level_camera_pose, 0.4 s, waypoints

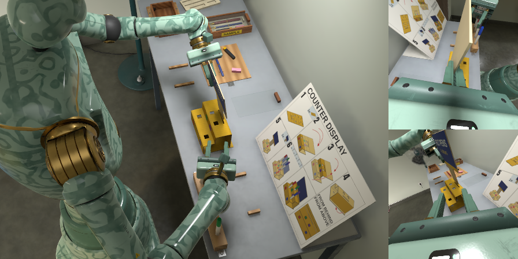R 72 1085 687, 8 24 97, 100 -1 -8, 40. L 64 1062 922, 31 54 -78, -95 15 -27, 2. Base. Camera 1268, 0 82 57, 100 0 0
R518771422508524597600499492040 L516765481531554422405515473002 B500500500

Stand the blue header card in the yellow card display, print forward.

L515769480530553421405515474000
